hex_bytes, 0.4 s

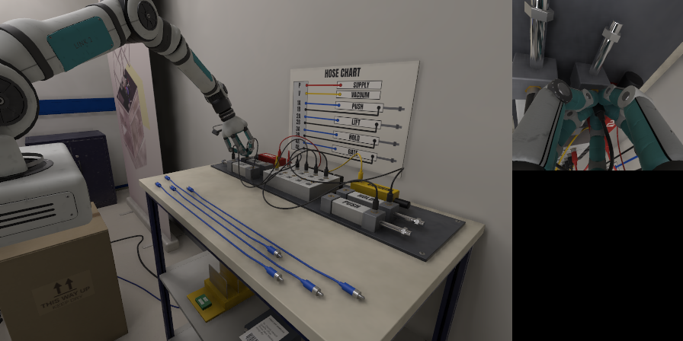R -39 254 1039, 43 90 5, 90 -43 7, 8, tips 0 -12 142, 10 -3 145, 7 9 144, -8 10 143, -12 -2 145. Base. Camera 324, 0 30 95, 100 1 0

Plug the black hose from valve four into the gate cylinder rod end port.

7FA7E7830800800800F2B800800800800800800800800800800800800800800800800800800
